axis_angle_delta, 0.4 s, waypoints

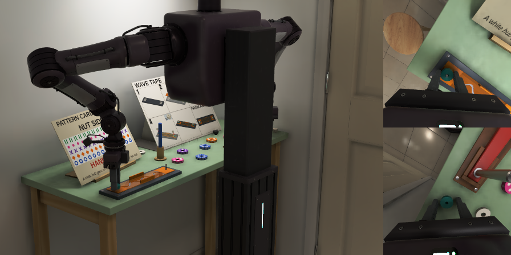R 285 -660 14, 0 0 -100, 79 61 0, 45. L 263 216 35, 0 0 -100, 57 -82 0, 31. Base. Camera -1130 1413 732, 64 -72 -27, -75 -66 0

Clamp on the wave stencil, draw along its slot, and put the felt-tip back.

right position: 0.0 0.0 -0.1; rotation: -0.44 -0.88 0.21 0.1; gripper: 3.9
left position: -0.1 0.0 -0.6; rotation: 0.42 0.54 0.73 0.1; gripper: 4.3
base: 0.0 0.0 0.0
